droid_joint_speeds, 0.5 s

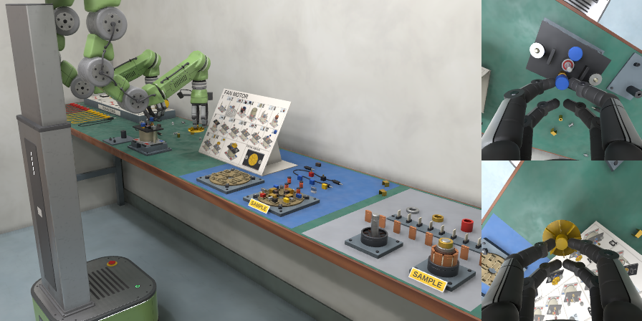R joints 4 -19 55 82 106 164 54, 440 -219 152, -1 1 -100, 67 74 0, 16, tips 19 -15 146, 18 16 146, -18 8 144, -18 -8 144. L joints -21 -30 62 82 64 -152 19, 392 80 141, 0 0 -100, -43 90 0, 16, tips 19 16 146, 18 -16 145, -18 -10 144, -18 10 144. Torso joints 760. Base. Camera -681 -1910 641, 59 75 -30, 78 -62 -2

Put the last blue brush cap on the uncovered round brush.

[0.00, 0.02, -0.04, 0.02, 0.02, -0.02, 0.02, 0.99, 0.000, 0.000, 0.000, 0.000, 0.000, 0.000, 0.000, 0.000, 0.000, 0.000, 0.000, 0.000, 0.00, 0.03, -0.10, 0.01, -0.12, 0.15, -0.13, 0.99, 0.000, 0.000, 0.000, 0.000, 0.000, 0.000, 0.000, 0.000, 0.000, 0.000, 0.000, 0.000, 0.006, 0.000, 0.000, 0.000]
